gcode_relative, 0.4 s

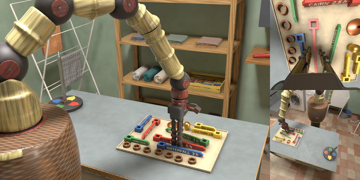R 442 -496 856, -1 1 -100, 95 -32 -1, 30. Base. Camera -784 -541 1619, 90 17 -39, 17 -99 -4

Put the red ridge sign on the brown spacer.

G91 G1 X0.3 Y0.0 Z-4.2 A0.0 B0.0 C0.0 S0.2
